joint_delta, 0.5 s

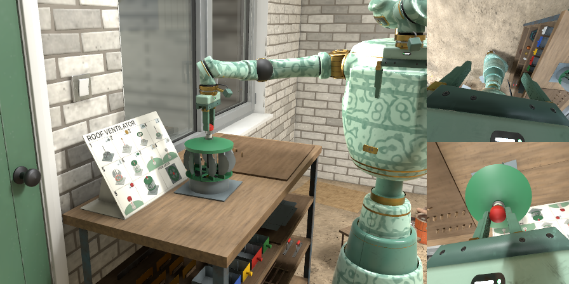R joints 87 39 -74 55 119 -120 114, 588 -377 245, -1 -1 -100, 86 51 -1, 33. L joints 133 50 -105 102 -106 124 -147, 421 260 433, 0 0 -100, 42 -91 0, 110. Torso joints 409. Base. Camera 1428 859 621, -55 -79 -28, -82 57 0

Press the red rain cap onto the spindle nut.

R488499502499487516490490
